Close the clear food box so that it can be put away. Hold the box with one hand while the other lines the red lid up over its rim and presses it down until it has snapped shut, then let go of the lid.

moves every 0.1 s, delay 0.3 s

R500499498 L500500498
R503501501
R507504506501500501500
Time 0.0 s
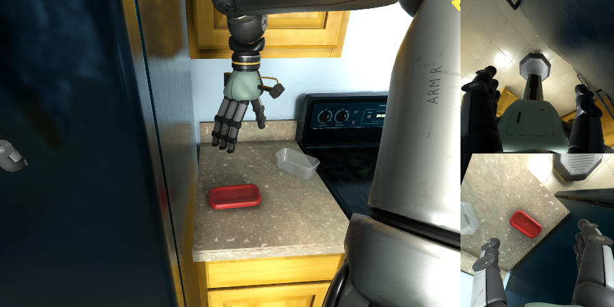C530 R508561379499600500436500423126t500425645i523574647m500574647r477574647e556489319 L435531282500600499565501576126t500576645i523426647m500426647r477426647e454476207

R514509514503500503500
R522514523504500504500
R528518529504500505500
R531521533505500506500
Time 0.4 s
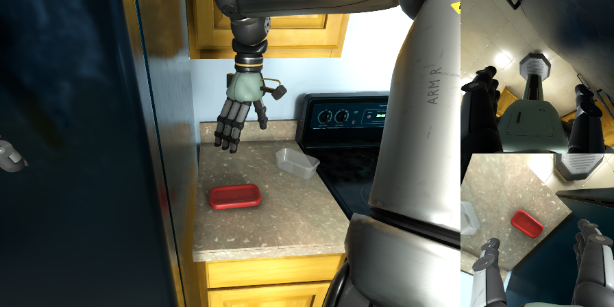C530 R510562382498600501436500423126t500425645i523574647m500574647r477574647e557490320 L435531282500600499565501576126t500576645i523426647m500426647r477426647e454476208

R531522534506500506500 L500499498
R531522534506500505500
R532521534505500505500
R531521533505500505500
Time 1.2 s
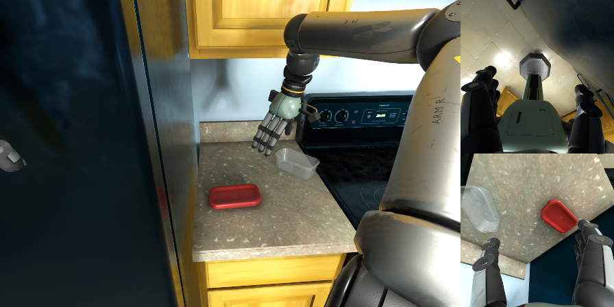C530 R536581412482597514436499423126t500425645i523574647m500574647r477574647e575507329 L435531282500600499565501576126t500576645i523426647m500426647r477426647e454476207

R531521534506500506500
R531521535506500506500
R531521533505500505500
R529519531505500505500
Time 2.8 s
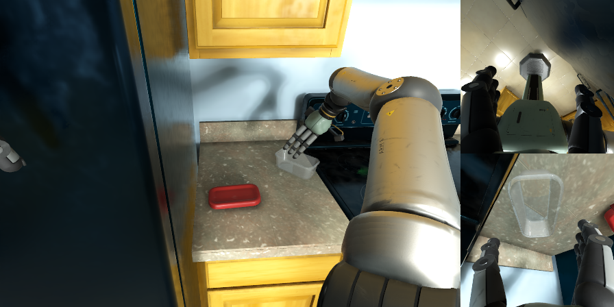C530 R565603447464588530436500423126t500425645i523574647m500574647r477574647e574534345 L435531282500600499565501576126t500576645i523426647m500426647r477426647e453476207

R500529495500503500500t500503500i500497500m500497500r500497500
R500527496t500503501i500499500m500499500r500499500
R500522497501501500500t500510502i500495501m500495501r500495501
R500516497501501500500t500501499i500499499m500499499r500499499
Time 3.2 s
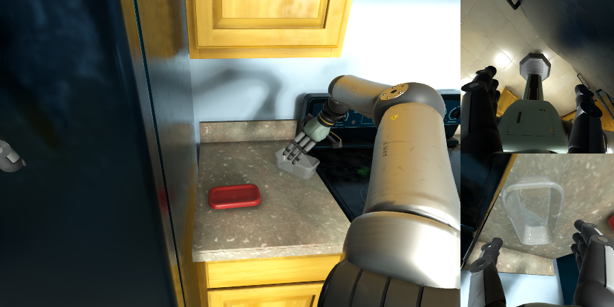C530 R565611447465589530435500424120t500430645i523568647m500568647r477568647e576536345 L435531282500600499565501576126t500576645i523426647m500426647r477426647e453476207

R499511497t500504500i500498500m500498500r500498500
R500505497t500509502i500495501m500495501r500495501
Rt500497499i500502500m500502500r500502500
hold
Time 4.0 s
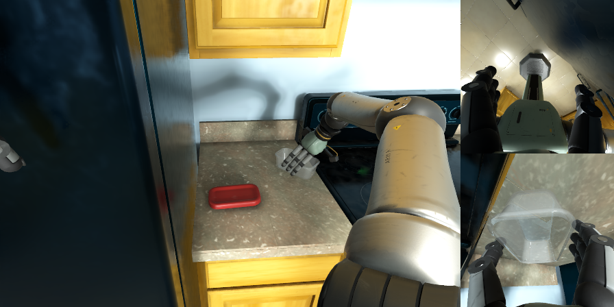C530 R565621446465588531433500426113t500435646i523565647m500565647r477565647e579542345 L435531282500600499565501576126t500576645i523426647m500426647r477426647e453476207

R499497495
hold
hold
hold
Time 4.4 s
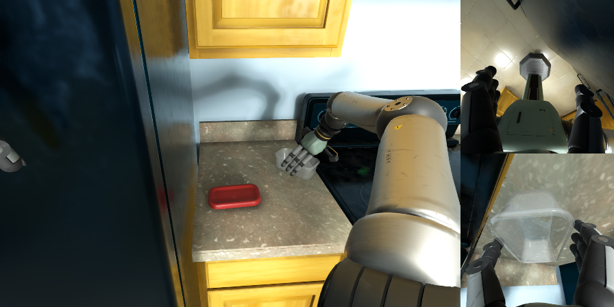C530 R564621446465588531433500426115t500433645i523566647m500566647r477566647e579542345 L435531282500600499565501576126t500576645i523426647m500426647r477426647e453476207

R500497497t500504500i500498500m500498500r500498500
Rt500508500i500494500m500494500r500494500
R500497498t500511500i500491500m500491500r500491500
Rt500510500i500489500m500489500r500489500
Ri500489500m500489500r500489500
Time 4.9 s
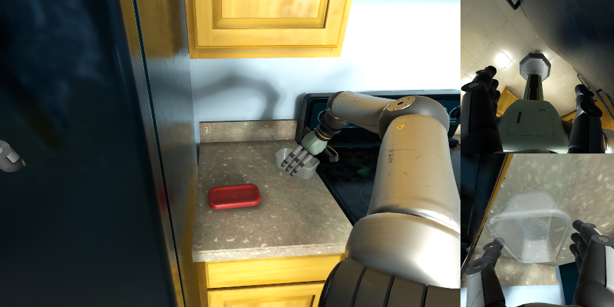C530 R564621446465588531433500426113t500435645i523565647m500565647r477565647e580541344 L435531282500600499565501576126t500576645i523426647m500426647r477426647e453476207

Rt500505500i500489500m500489500r500489500
Rt500505500i500489500m500489500r500489500
Rt500506500i500489500m500489500r500489500 Li500496498r500496498
Rt500496500i500495500m500495500r500501500 Li500487494r500487494
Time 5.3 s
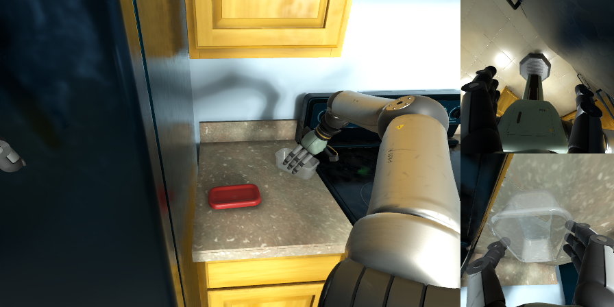C530 R564620446465588531433500426090t500444645i523552647m500552647r477552647e580541344 L435531282500600499565501576126t500576645i523426647m500426647r477426647e453476207

Rt500500501i500502500m500502500r500499500 Li500481490r500481490
Ri500504500m500504500 Li500477486r500477486
Rt500507500i500499499m500499499r500495499 Li500482487r500482487
Rt500507500m500497500r500496500
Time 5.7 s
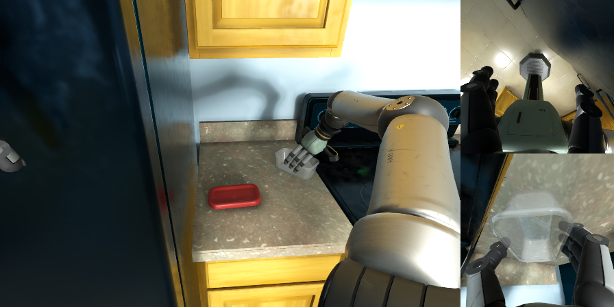C530 R564620446465588532433500426083t500443645i523543647m500544647r477549647e580541344 L435531282500600499565501576126t500576645i523418643m500426647r477418643e453476207

Ri500497500m500496500
R500498497r500495500
Rt500504500
Rt500507500i500496500m500496500r500493500 Li500498498r500498498
R500495496500499500500t500513500i500494500m500493500r500491500 L503502498501501500500t500496500m500504500
R499489493500497500500t500516500i500493499m500492499r500489500 L506505499502502500500t500493500m500505500
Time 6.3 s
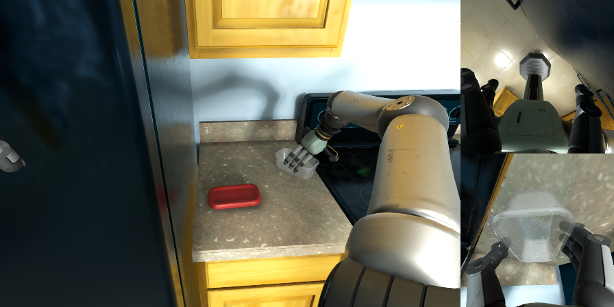C530 R564620446465588531433500426082t500445645i523544647m500545647r477549647e580541344 L435531282500600499565501576126t500576645i523399631m500426647r477399631e453476207

R497485487500493501500t500516500i500492499m500491499r500488500 L512511499504505499500t500495500m500505500e468502489
R495485480500488501500 L520517500506508499500t500496500m500504500e458503482
R494487474500484500500 L526521501509510498500t500497500m500505500e453508484
R494490472501482500500 L531524502510511498500e450514491
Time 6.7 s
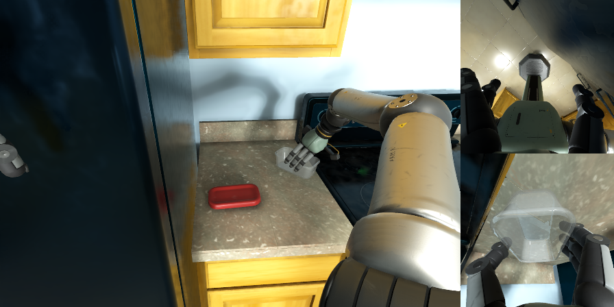C530 R564618444464588530436500423080t500447645i523543647m500544647r477549647e580540344 L437533282500600501567500575122t500571645i523400632m500430647r477400632e449476205

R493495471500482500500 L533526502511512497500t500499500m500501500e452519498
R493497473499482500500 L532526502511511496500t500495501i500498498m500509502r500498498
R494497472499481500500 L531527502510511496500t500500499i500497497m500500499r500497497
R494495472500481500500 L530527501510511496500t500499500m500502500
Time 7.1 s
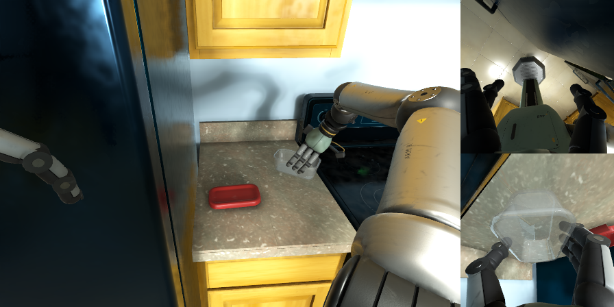C530 R562614434458588521456501410080t500447645i523543646m500544646r477549647e584537340 L449543285503599513577489562114t500567645i523400632m500436647r477400632e429480199

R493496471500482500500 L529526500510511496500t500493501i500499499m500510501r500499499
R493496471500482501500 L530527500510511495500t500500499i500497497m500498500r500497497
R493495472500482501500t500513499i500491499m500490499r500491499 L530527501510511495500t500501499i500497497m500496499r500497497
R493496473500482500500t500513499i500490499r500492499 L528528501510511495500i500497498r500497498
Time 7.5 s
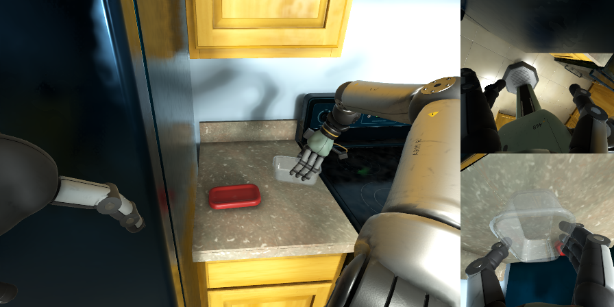C530 R559613422454588508482500402078t500448645i523543646m500544646r477547647e586532337 L463555286512596527586476546109t500566645i523401632m500439647r477401632e415487199

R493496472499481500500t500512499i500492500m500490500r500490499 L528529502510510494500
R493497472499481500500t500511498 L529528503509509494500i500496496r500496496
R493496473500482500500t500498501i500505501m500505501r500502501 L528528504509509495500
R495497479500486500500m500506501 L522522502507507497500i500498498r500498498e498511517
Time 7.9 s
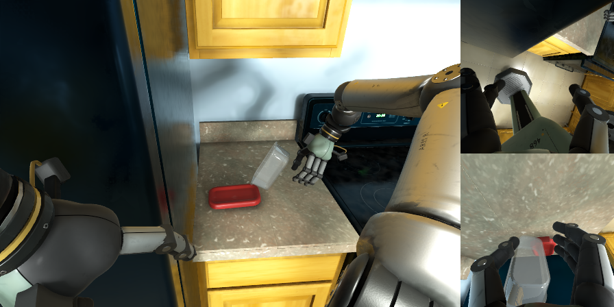C530 R556612411453588496510501401054t500462644i523533645m500533645r477536646e587526334 L476567288524589538590465527111t500565645i523400632m500437647r477400632e406495204

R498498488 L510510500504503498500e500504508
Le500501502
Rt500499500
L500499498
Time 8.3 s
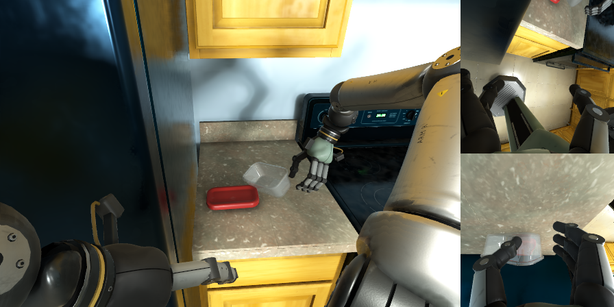C530 R553611401456588484533500406054t500463645i523535646m500535647r477536647e584520332 L487577290534583544589457512111t500566645i523398629m500436647r477398629e403502212

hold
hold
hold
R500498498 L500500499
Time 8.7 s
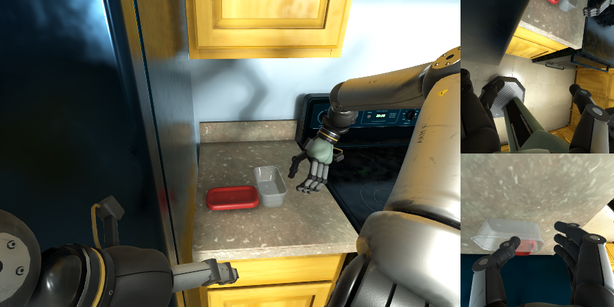C530 R553611401456588484533500406057t500462645i523536646m500536647r477536647e584520332 L487577290534582545589456512112t500566645i523397629m500436647r477397629e403502212

R499497499501498499500t500496500i500504500m500504500r500504500 L503502499501501500500
R498495500501495498500t500493500i500507500m500507500r500507500 L506506499502502499500
R495493502501490497500t500490500i500510500m500510500r500510500 L512513501504503498500
R492491504502486497500t500488500i500511500m500511500r500511500 L517519504506505497500
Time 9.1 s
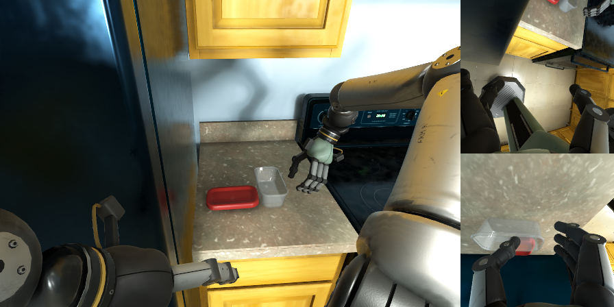C530 R553611401456588484533500406057t500462645i523537646m500537647r477536647e584520332 L487578290534582545589456512112t500566645i523397629m500436647r477397629e403502212

R490490505502484496500t500488500i500512500m500512500r500512500 L523525508508506497500
R489490505502483496500t500487500i500512500m500512500r500512500 L525528511510505497500
R489491505503482496500t500487500i500512500m500512500r500512500 L527529514511504498500
R490492505503481497500t500488500i500512500m500512500r500512500 L526529517511503500500e516520537
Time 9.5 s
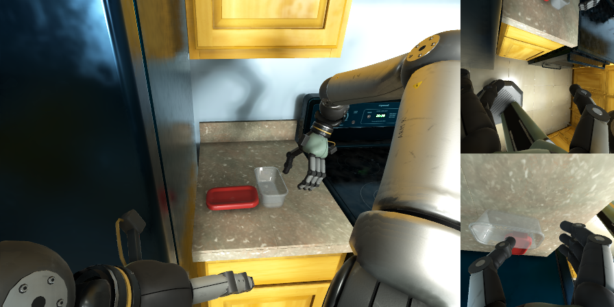C530 R551608402463591480548500412078t500451645i523547647m500547647r477547647e577516336 L493584292540578548588453503112t500566645i523397629m500436647r477397629e402506218

R490494505503481498500t500490500i500509500m500509500r500509500 L523529520512502502500e521519537
R490496504503482498500t500493499m500506499r500506499 L519527523513500503500
R489497505503482498500 L515526526513499505500
R489498505503482498500 L511524527513498507500
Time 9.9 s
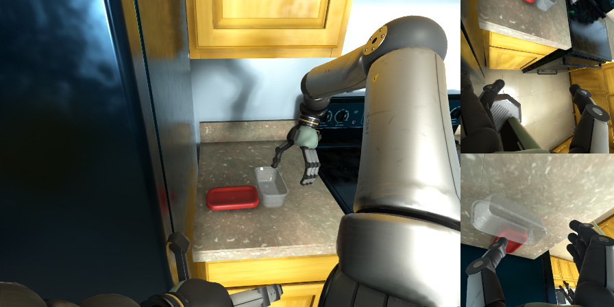C530 R546605405475593474571500429107t500438646i523562647m500562647r477562647e563512339 L505597300544569557587452490112t500566645i523397629m500436647r477397629e407514233

R489499505503482499500 L507522527513497508500
R490498504502482499500t500499500 L503521526513497509500
R490498504502481499500 L500520526512497510500e520525521
R489498504503481499500 L498519526512497511500e511536519
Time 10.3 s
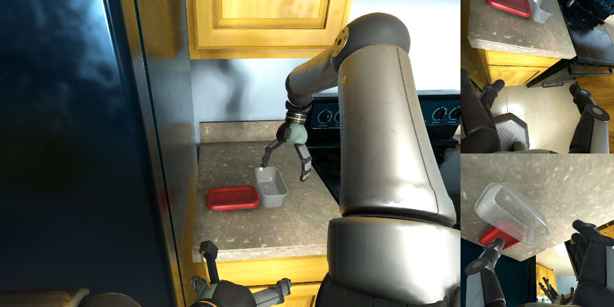C530 R541605408485595473588500452115t500433645i523565647m500566646r477566646e552511342 L511608312538561570591463483112t500566645i523397629m500436647r477397629e417523247

R489498505503482500500 L495518525512497511500e505540515
R489498504503482500500 L494517523511497511500e505537512
R490499504503483500500 L493515520510498510500e506529510
R492499503503485500500 L494512517508498509500e506521506
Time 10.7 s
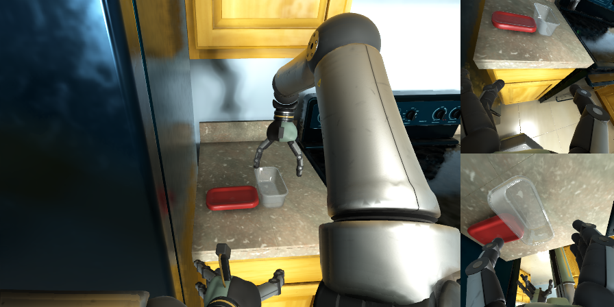C530 R537605410494596473598500478116t500432645i523565647m500566646r477566646e543511343 L510617324526552581596481482112t500566645i523397629m500436647r477397629e425534256

R494498502502489500500 L495509512506499507500e504515504
R496498501502493500500 L497505506504499504500e502510502
R498499499501497500500 L498502502
R500499498
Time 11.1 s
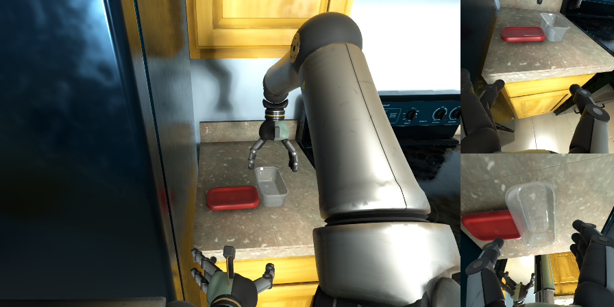C530 R533605413501597476600500502116t500432645i523565647m500566646r477566646e537511343 L507623333516544588599497483112t500566645i523397629m500436647r477397629e428546260

hold
hold
hold
hold
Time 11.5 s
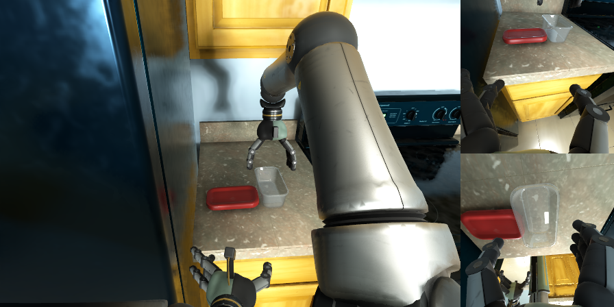C530 R532605413502597477600500507116t500432645i523565647m500566646r477566646e535511343 L506624335515542590599500484112t500566645i523397629m500436647r477397629e428549261

L500498497
L501498497
hold
R500499499
L500499498
hold
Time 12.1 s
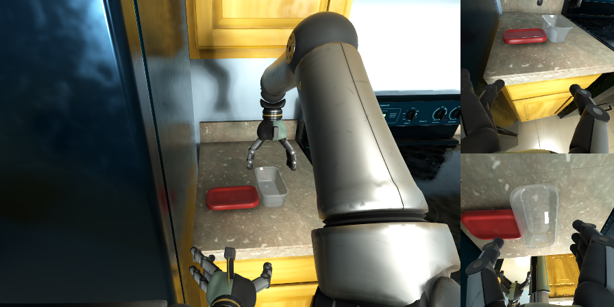C530 R532605413502597477600500507116t500432645i523565647m500566646r477566646e535511343 L506624334515542590599500484112t500566645i523397629m500436647r477397629e428549261

R500501498t500502500m500499500r500499500
R501505497t500505501i500498500m500497501r500497501
R502513497500499500500t500502500i500499500m500498500r500498500
R502521497t500502500
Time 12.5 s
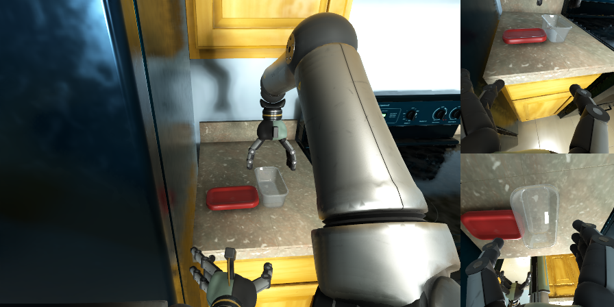C530 R532605413502597477600500507116t500432645i523565647m500566646r477566646e535511343 L507624334515542590599500484112t500566645i523397629m500436647r477397629e428549261

R502524498t500507502i500497501m500496501r500496501
R501520498t500499500i500501500m500499500r500499500
R500516498t500503501i500498501m500497501r500497501
R500512497t500498499i500500499m500501499r500501499
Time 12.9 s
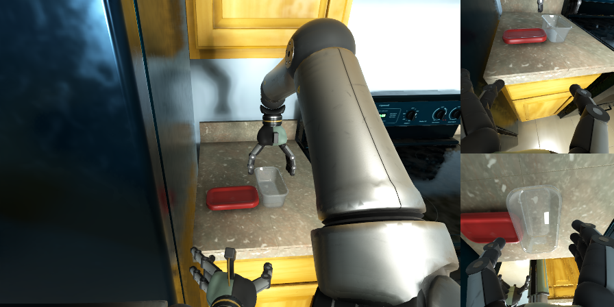C530 R533611413502597477600500508111t500435645i523564647m500564647r477564647e535514345 L506624334515542590599500484112t500566645i523397629m500436647r477397629e428549261

R500507498t500501500i500499500m500499500r500499500
Rt500498499i500500499m500501499r500501499
Rm500501500r500501500
hold
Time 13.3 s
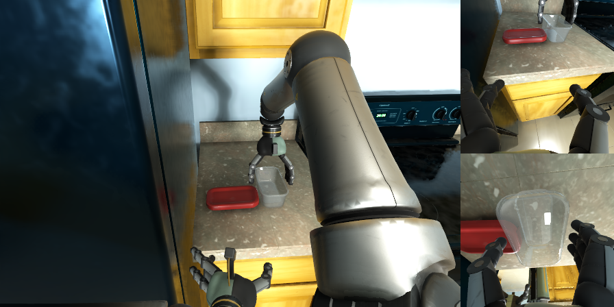C530 R533619413502597477600500507107t500437646i523563647m500562647r477562647e535517347 L506624334515542590599500484112t500566645i523397629m500436647r477397629e428549261

R501499498500499500500
hold
hold
Rt500504500i500496500m500497500r500497500
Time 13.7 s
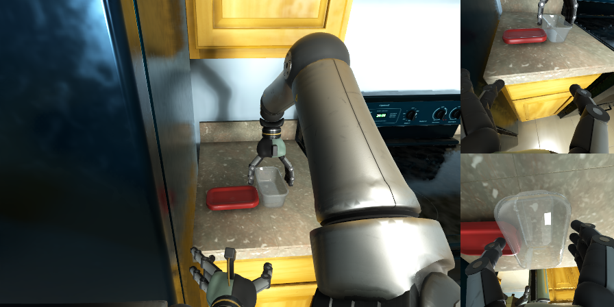C530 R533620413502597477600500508110t500436645i523563646m500563647r477563647e535518347 L506624334515542590599500484112t500566645i523397629m500436647r477397629e428549261

Rt500508500i500493500m500493500r500493500
Rt500510500i500490500m500490500r500490500
Rt500510500i500489500m500489500r500489500
Ri500488500m500489500r500489500
Rt500506500i500488500m500489500r500489500
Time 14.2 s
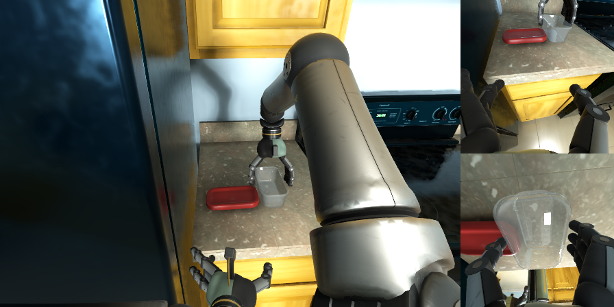C530 R533620413502597477600500508101t500440645i523558646m500559647r477559647e535518347 L506624334515542590599500484112t500566645i523397629m500436647r477397629e428549261

Rt500497500i500488500m500488500r500501500
Rt500498500i500499500m500499500r500499500
Rt500506501i500501500r500497500
Rt500515501i500499500m500499500r500493500
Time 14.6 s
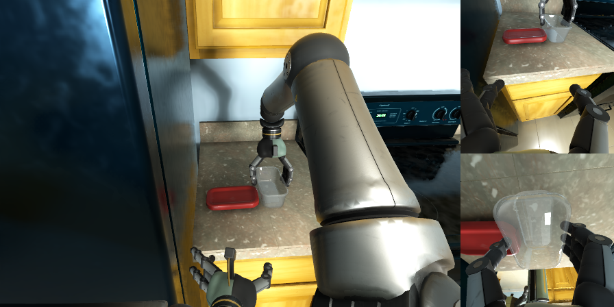C530 R533620413502597477600500508083t500446645i523545646m500547647r477549647e535518347 L506624334515542590599500484112t500566645i523397629m500436647r477397629e428549261

Rt500516501i500495500m500496500r500493500
Rt500515500i500489500m500491500r500488500
Rt500516500m500490500
hold
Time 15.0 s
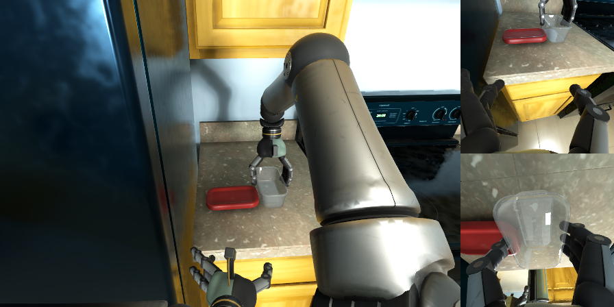C530 R533620413502597477600500508083t500446645i523544646m500547647r477549647e535518347 L506624334515542590599500484112t500566645i523397629m500436647r477397629e428549261

hold
R500492497
R500485495
R500479488501501500500
R500476479500502500500
R500479466500503500500
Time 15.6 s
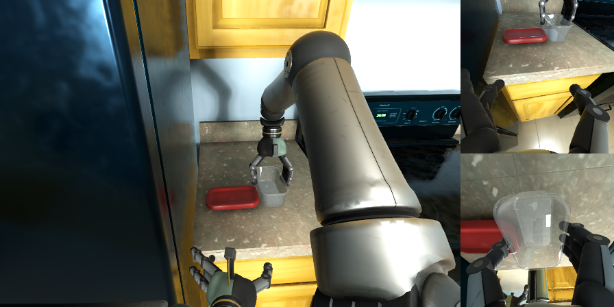C530 R533618412502597477600500508081t500446645i523543647m500545647r477548647e535517347 L506624334515542589599500484112t500566645i523397629m500436647r477397629e428549260

R500486456500503500500e517471477
R498492450500504500500e528475478
R493496449499505500500e533482480
R484501451499506500500e534492486
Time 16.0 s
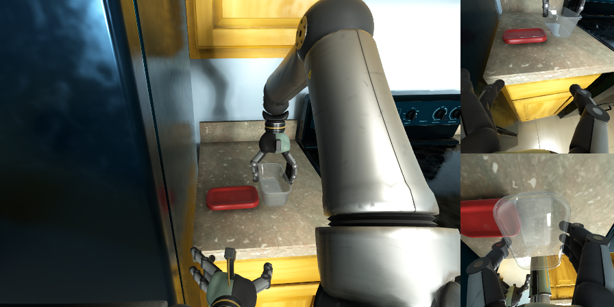C530 R533610402501598478600500505081t500446645i523543647m500545647r477548647e537506340 L507624334515542590599500484112t500566645i523397629m500436647r477397629e428549261

R474505455499507500500e535503493
R467507460499507500500e532514503
R465508465500507500500e527520509
R469509472500506500500e515518510
